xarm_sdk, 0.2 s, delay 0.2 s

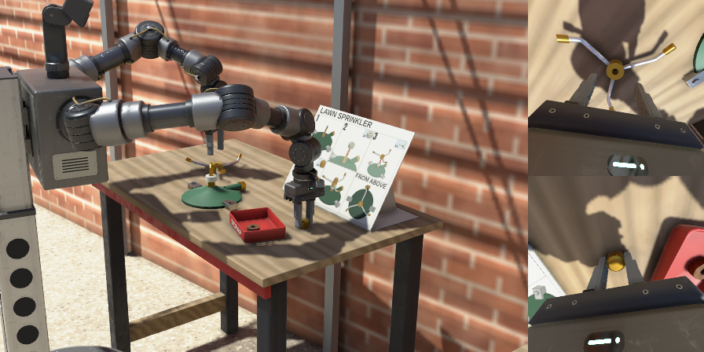R 628 -393 856, 0 0 -100, -98 -20 0, 29. L 590 183 923, 0 0 -100, -76 -65 0, 66. Base. Camera -283 -2043 1619, 41 86 -32, 90 -43 0
right.set_servo_cartesian([628.0, -392.9, 856.1, -180.0, 0.0, -78.3])
right.set_gripper_position(226)
left.set_servo_cartesian([590.1, 182.8, 922.9, 179.7, 0.0, -49.3])
left.set_gripper_position(509)
base.move(0.0, 0.0, 0.0)

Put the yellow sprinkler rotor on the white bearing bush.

right.set_servo_cartesian([628.0, -393.4, 855.6, -180.0, 0.0, -78.3])
right.set_gripper_position(0)
left.set_servo_cartesian([591.4, 184.9, 896.5, 180.0, -0.1, -49.2])
base.move(-0.1, 0.0, 0.0)
